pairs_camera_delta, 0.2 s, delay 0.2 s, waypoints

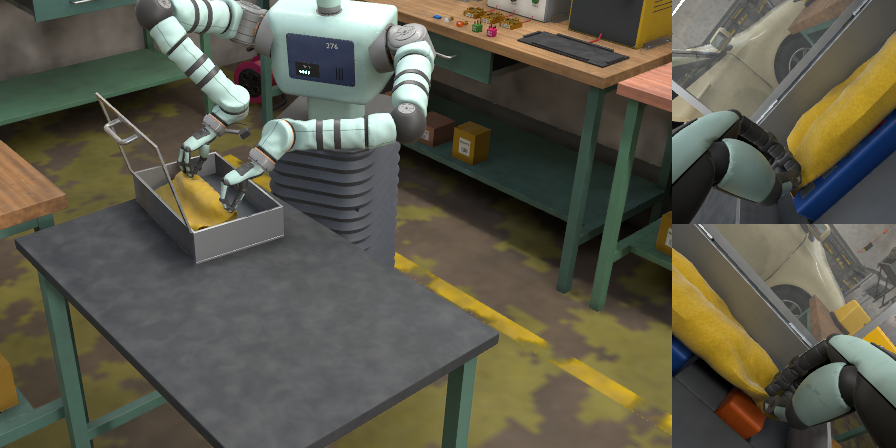R -358 -128 2153, -18 91 38, -82 8 -57, 0, tips 13 33 104, 19 44 105, 3 44 104. L -241 -40 2002, -18 90 39, 81 -8 57, 0, tips 13 -36 102, 17 -44 104, 4 -44 104. Base. Camera 1865, 1 -87 -50

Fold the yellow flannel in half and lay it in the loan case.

R: position x=+26 y=+4 z=+22 rotation rx=+0.9 ry=+0.4 rz=-0.7 thumb thumb_x=+1 thumb_y=+9 thumb_z=-3 index index_x=-1 index_y=-7 index_z=-3 middle middle_x=+0 middle_y=-2 middle_z=-1 | L: position x=+26 y=+5 z=+22 rotation rx=+0.8 ry=+0.4 rz=-0.6 thumb thumb_x=+1 thumb_y=-4 thumb_z=-1 index index_x=+0 index_y=+5 index_z=-2 middle middle_x=+0 middle_y=+0 middle_z=-1 | base forward=+0 left=+0 turn_left=+0.0
